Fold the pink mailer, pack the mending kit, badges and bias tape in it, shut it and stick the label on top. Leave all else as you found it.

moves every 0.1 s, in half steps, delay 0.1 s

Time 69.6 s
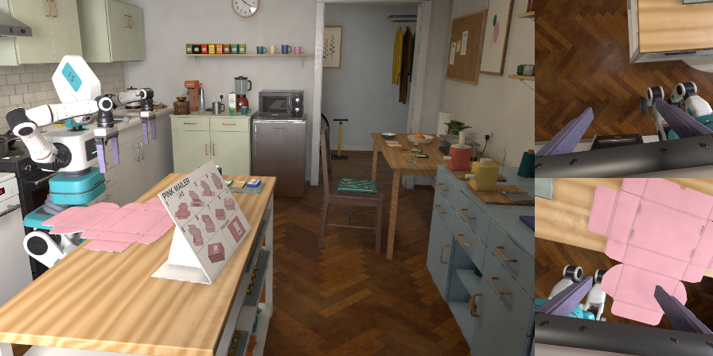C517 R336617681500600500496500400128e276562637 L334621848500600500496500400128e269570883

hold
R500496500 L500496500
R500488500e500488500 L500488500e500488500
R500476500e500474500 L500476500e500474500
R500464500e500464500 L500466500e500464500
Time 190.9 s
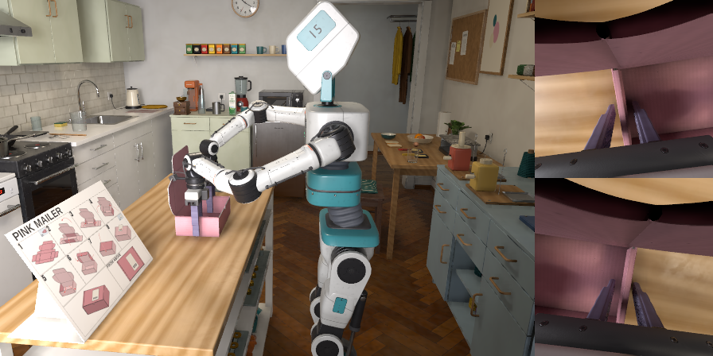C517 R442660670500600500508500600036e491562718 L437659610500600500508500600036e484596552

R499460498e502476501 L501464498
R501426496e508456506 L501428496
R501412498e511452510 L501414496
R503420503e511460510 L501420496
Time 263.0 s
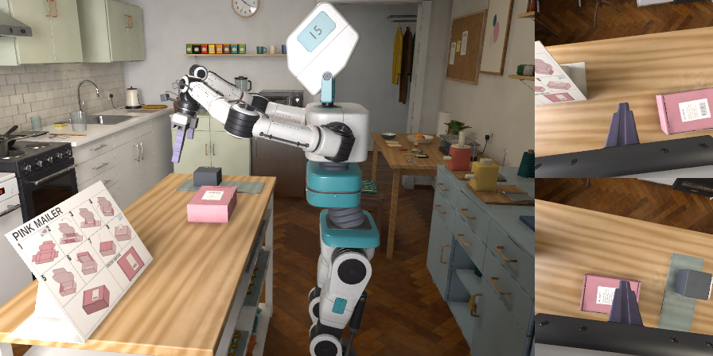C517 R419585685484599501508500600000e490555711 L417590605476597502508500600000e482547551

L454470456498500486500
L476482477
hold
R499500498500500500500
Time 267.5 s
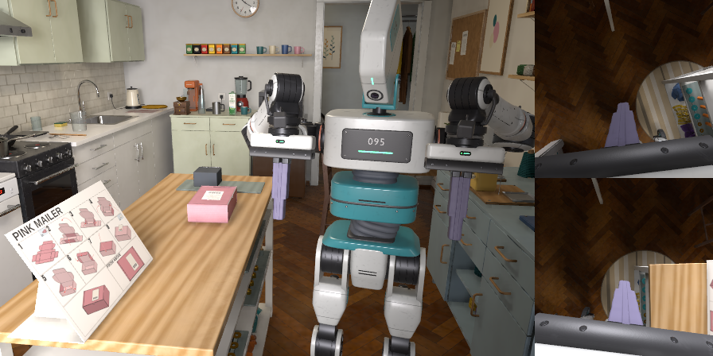C517 R509586455495599484404500527000e496555531 L591586433495598483404500526000e646545493

L497498503 B523501536
R497498503 B517500525
B509500514
R495500504 L496498501 B504500502
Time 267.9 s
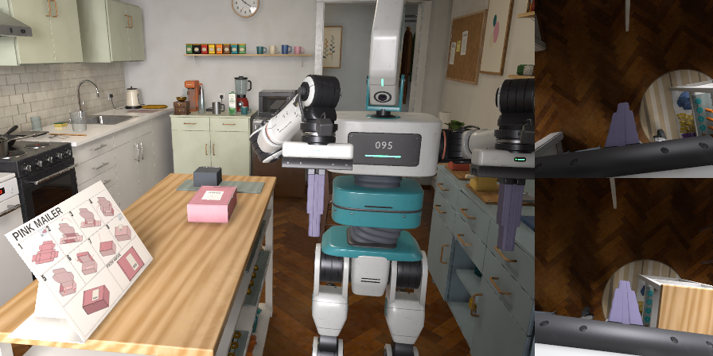C517 R523586436497599483401500515000e502555510 L608586423497598483401500515000e654545490

B507500489
B516499477
B525499465
B533499454
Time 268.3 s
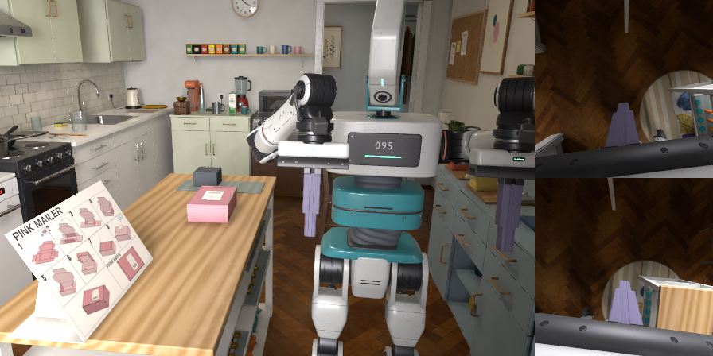C517 R516585435496598483402500519000e496555508 L600585418496598483402500519000e647545479

R497502499 L497502499 B540498445
B545497437
R496502500 L495502498500502500500 B549497431
B552497427
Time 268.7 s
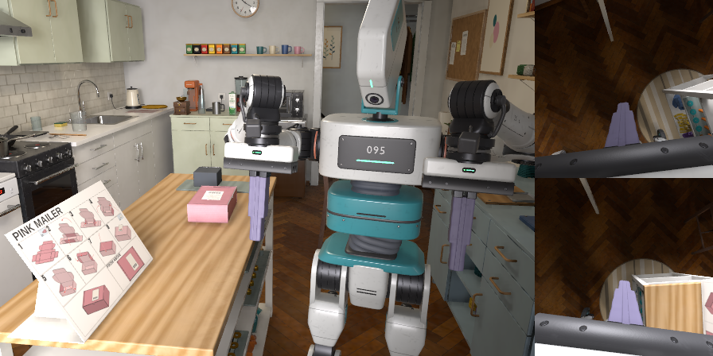C517 R486585432494598484407500537000e478555508 L565586400493598484407500536000e621545451

L498500501 B553497426
B552496426
B550496429
B546497434
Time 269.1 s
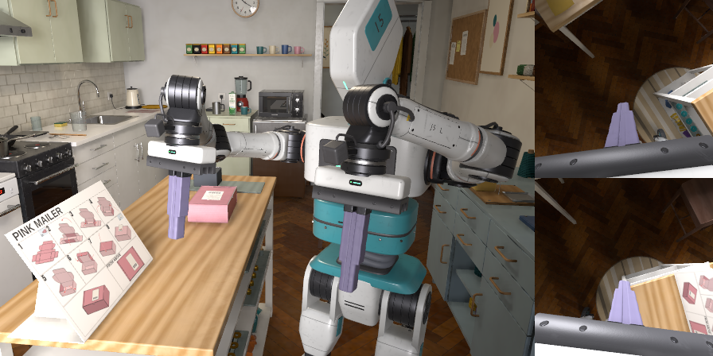C517 R448586437490598486418500557000e458556513 L518586388490599486418500557000e584545425

B542498441
B536498449
R503498500 L503498500 B529499459
B520499470
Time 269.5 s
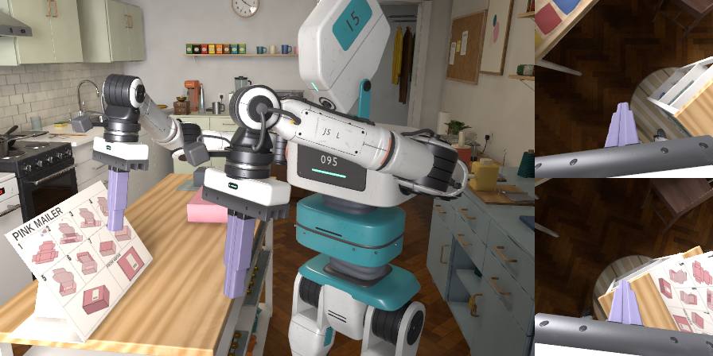C517 R422586445488598487428500569000e447556518 L484586386488599488428500570000e560545414

B512500483
L506496499 B504500493
R504498498 L506498499500498500500 B500500493
B498500483
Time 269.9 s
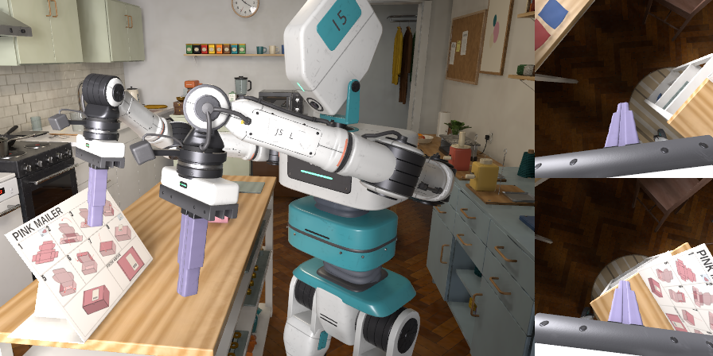C517 R413586450488599488432500574000e442555521 L471586387487599488433500574000e548545410

B498500472
L496500502 B498500461
R498500503 L496500502 B499500452
L499500502500502500500 B498501444
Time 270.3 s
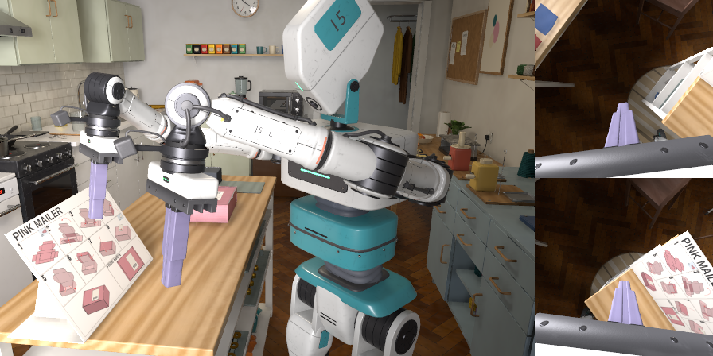C517 R408586462486598489438500579000e443555530 L461586395487599489438500578000e540545411

L499500502 B497501437
L499500502 B497500431
R501500503 B497500427
B496500425
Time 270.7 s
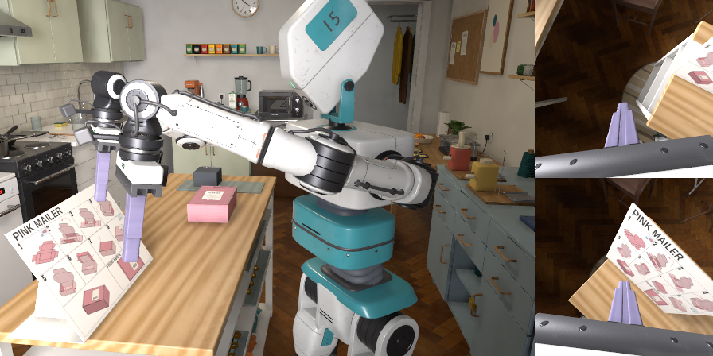C517 R400585493485598492454500589000e447555553 L439586416485599493455500589000e519545418

B496500423
R502498500 B496500423
B496500425
B496500428
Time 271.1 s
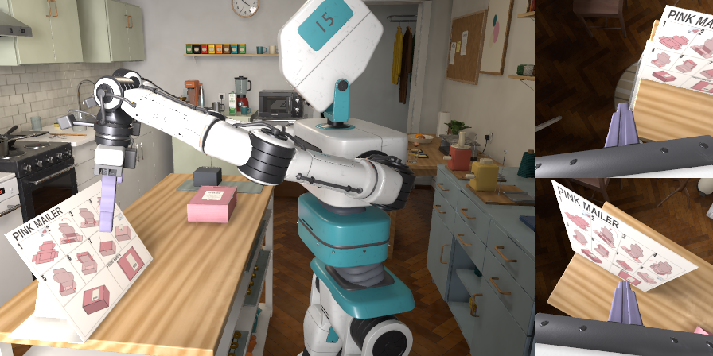C517 R398586532483598496477500597000e458556580 L418586449484599496477500597000e497545431

B497501433
B497501439
B497500447
R500500498 B498500455
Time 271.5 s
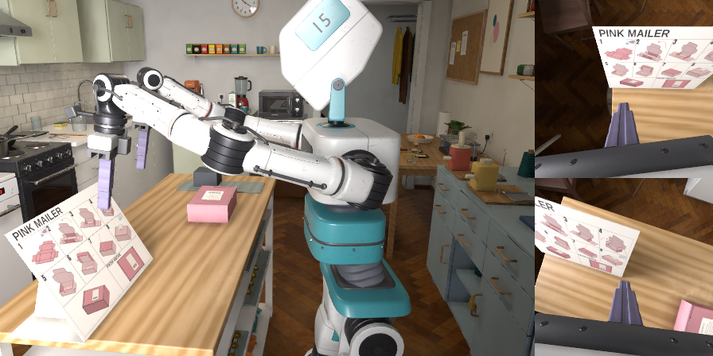C517 R405586566483598499498500600000e473556600 L406586480483599500498500600000e480545447

R500500498 B498500464
L499500496 B499500474
R499500496 B499500485
R499500496 L501500496
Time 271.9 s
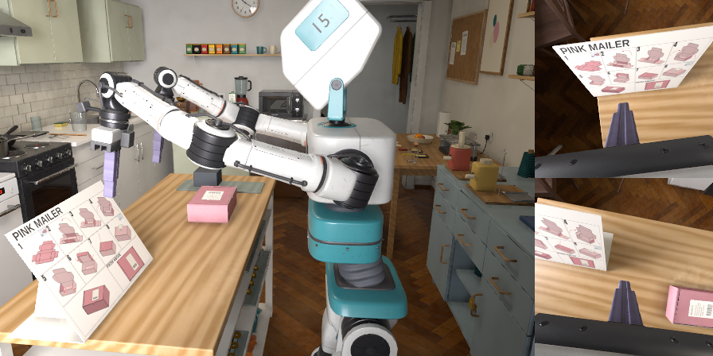C517 R411586585483598501510500600000e484555610 L403586499483599502510500599000e471545457

hold
hold
hold
hold
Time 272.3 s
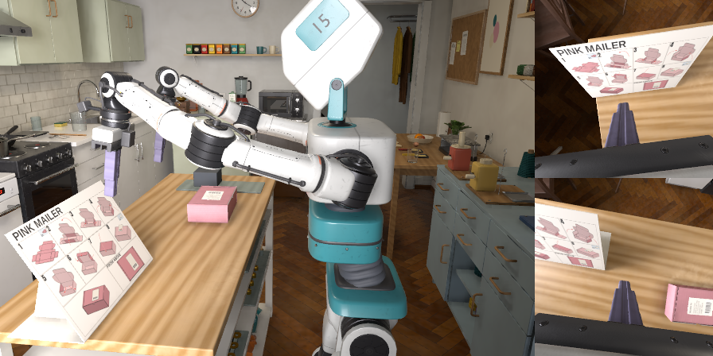C517 R412586584483598502510500600000e484555610 L403586499483599502511500599000e472545457

R478546481502500516500e503530524 L483528463501500510500
R458594462504502530500e508564542 L467556426501500518500
R452614453503502534500 L460570411504500520500
R450610454502500537500 L462568415504502522500
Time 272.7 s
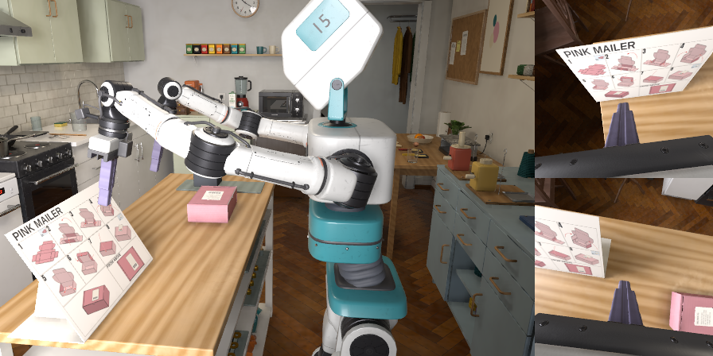C517 R406599579468595504511499599000e485567616 L398594489474597502511500599000e473552441

R453610457502500537500 L462564417502502522500
R458600460503502534500 L462564415502500522500
R473560472502500522500 L462566415502500522500
R490520488 L463564415502500522500e537534440
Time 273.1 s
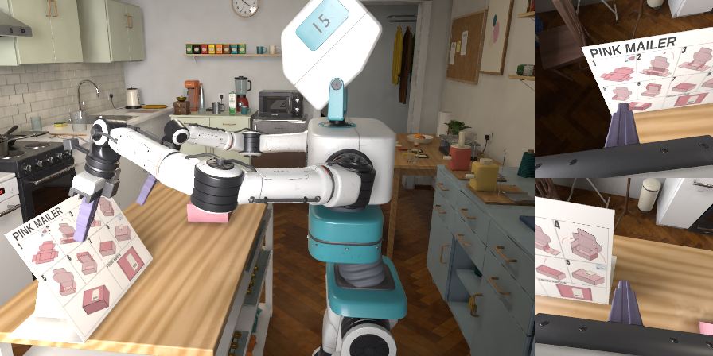C517 R396621570446584507512499599000e486581616 L389608470458591505511500599000e480562425

L464562417504500522500
L466556422504500520500
L478536450501500512500
hold
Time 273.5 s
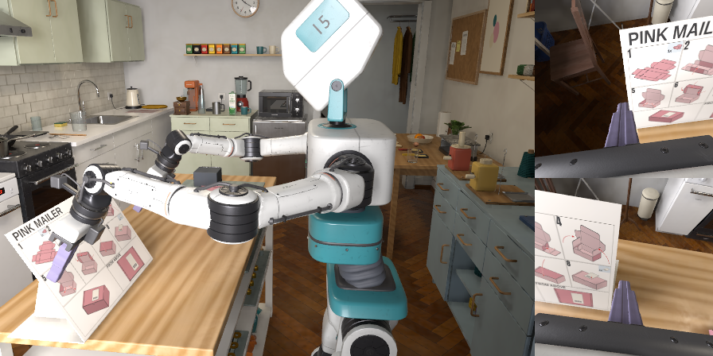C517 R396622570444583507511500599000e486582617 L382622453445584506511500599000e487569416

hold
hold
R490522501 L492522500
R482544503 L482544501
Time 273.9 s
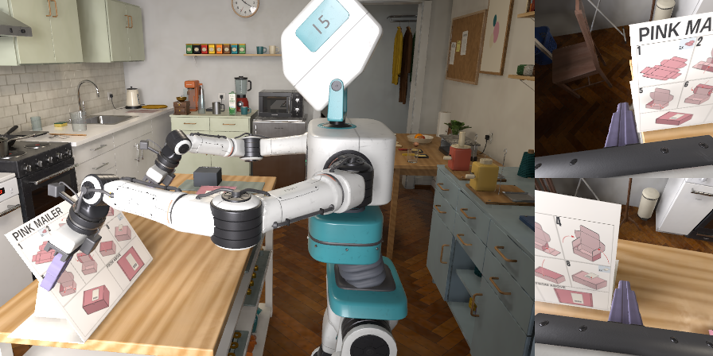C517 R395622570444583506511500599000e486582616 L381622453445583507512500599000e486570416

R480552502 L478554502
R480550502 L478550504
R475548501 L478548504
R475544499 L477542507
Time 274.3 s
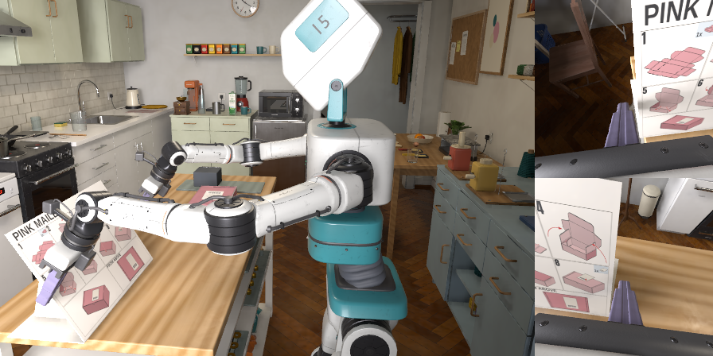C517 R391632570445583507511500599000e486586614 L377632453445583507512500599000e484574420

R483526492 L485526513
R493508483 L497508518
R499498482 L503498518
R503498489500502500500 L506498521
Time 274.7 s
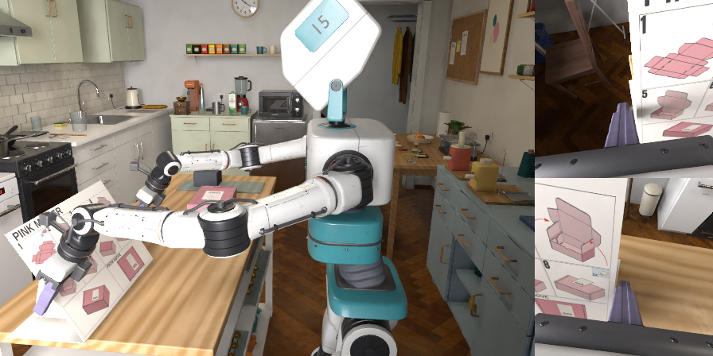C517 R387638568445583507511500599000e485588609 L374638456445583507512500599000e481576424

R525500516 L524500533500502500500e507490490
R553500541500502500500 L543500548
R565500552498502501500 L554500560500504500500
R565500554498502501500 L555500561500504500500
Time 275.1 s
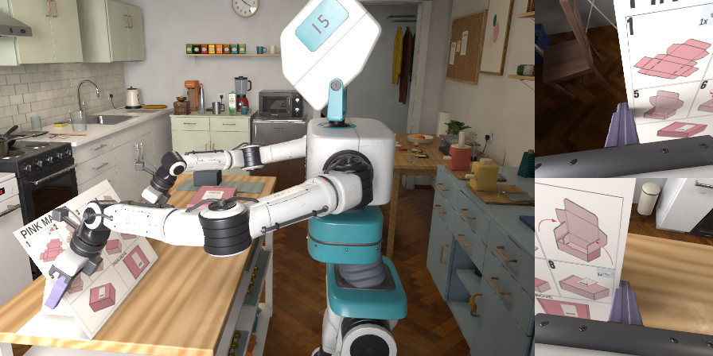C517 R393638572444583508513499599000e487589615 L379638462445583507512500599000e482575422

R565500552499502498500 L554500560500504500500
R565500552499502498500 L554500560
R565500552499504498500e546496562 L554500560502504499500
R565500552 L554500560
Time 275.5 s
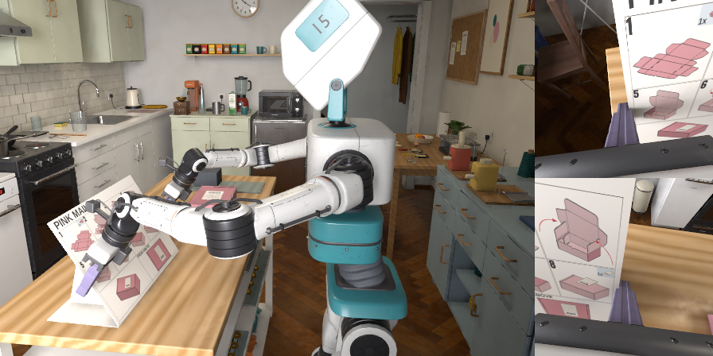C517 R407638584444583508515500599000e497592632 L391638475444583508514501599000e484575420

R564500551499502498500 L554500560500504500500
R565500552500502500500 L554500560499504498500
R565500552500504500500 L554500560501504498500
R565500552 L555500561502504499500e489498513
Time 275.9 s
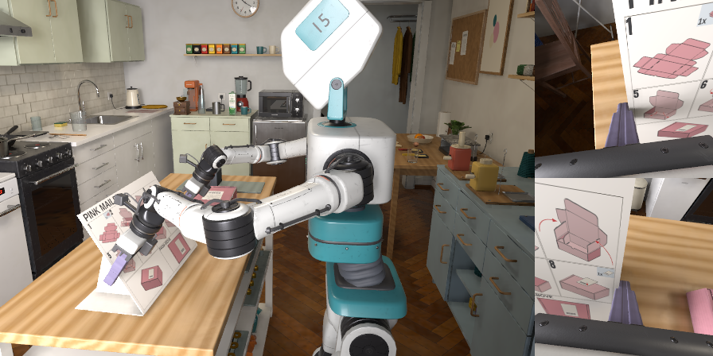C517 R422638596444582510517500599000e510591645 L403638488444583509517501599000e483575420

R565500552499502498500 L554500560500504500500
R565500552499502498500 L555500561499504498500
R565500552499502498500 L554500560
R564500551499502498500 L554500560502504499500
